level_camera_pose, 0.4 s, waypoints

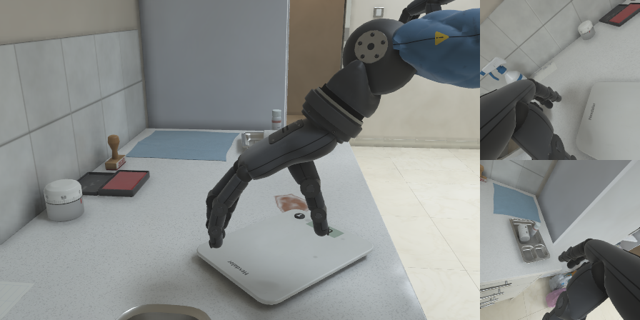R 391 77 974, 0 100 0, -62 0 78, 96, tips 17 -13 122, 29 106 124, 6 107 125, -18 107 121. L 33 236 450, 0 100 0, 100 0 -5, 96, tips 16 13 122, 29 -106 124, 6 -107 125, -18 -107 121. Camera 345, 0 33 95, 100 1 0
R598519493500600500438500578096t500500500i500500500m500500500r500500500 L508559363500600500600500495096t500500500i500500500m500500500r500500500

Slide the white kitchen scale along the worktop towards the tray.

R598519494500600500438500578096 L507580362500600500600500495096t500500501r500501500
